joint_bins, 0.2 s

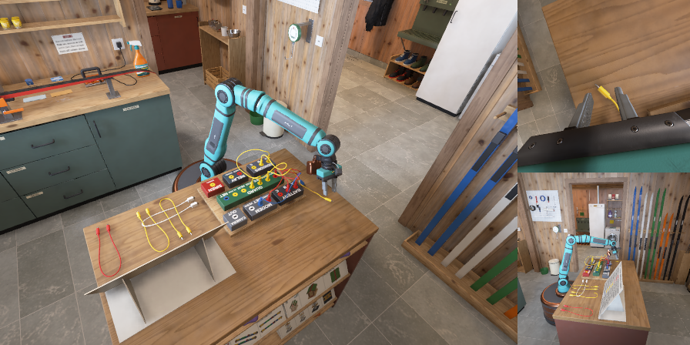R joints -43 11 92 -11 59 -148, 658 498 64, 34 9 -94, 26 -97 0, 40. Base. Camera 1442 -65 979, -71 20 -67, 23 97 4

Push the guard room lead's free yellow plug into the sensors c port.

128 129 132 127 124 129 92 128 128 128
